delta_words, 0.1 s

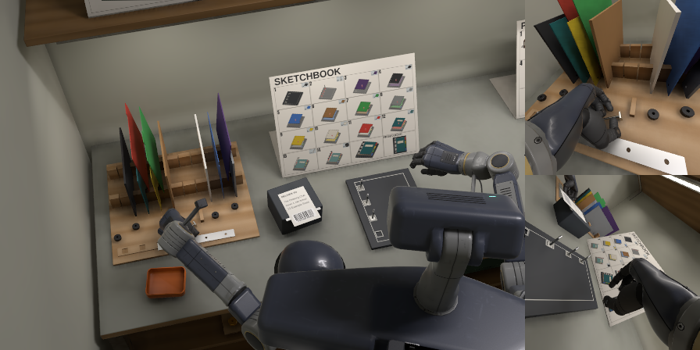R 377 1325 1096, -31 83 47, -86 -46 24, 9, tips 15 30 124, 15 64 126, 6 44 74, -10 40 66, -21 39 60. L -258 1416 982, 33 88 33, 70 0 -71, 5, tips 17 -32 107, 18 -61 108, 6 -43 74, -10 -40 66, -22 -39 60. Base. Camera 1422, -3 77 63, 100 4 0

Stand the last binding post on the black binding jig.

R right 0t500500500i500500500m500500500r500500500l500500500 L left 3 down 1 away 2 tipaway 0 close 1t500500500m500500500r500500500l500500500 B500500500
